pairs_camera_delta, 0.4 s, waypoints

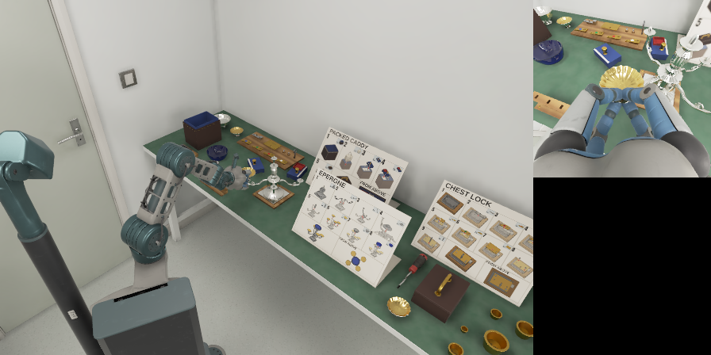R -104 -1 1738, 34 -3 94, 48 87 -15, 4, tips 0 -10 157, 10 0 157, 0 13 157, -13 0 157. Base. Camera 2001, 0 -79 -62

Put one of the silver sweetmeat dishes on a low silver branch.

position x=+0 y=+10 z=+8 rotation rx=+0.1 ry=+0.0 rz=-0.1 grip=-4 thumb thumb_x=+0 thumb_y=+11 thumb_z=-6 index index_x=-18 index_y=+0 index_z=-11 middle middle_x=+0 middle_y=-16 middle_z=-9 ring ring_x=+16 ring_y=+1 ring_z=-9 | base forward=+0 left=+0 turn_left=+0.0
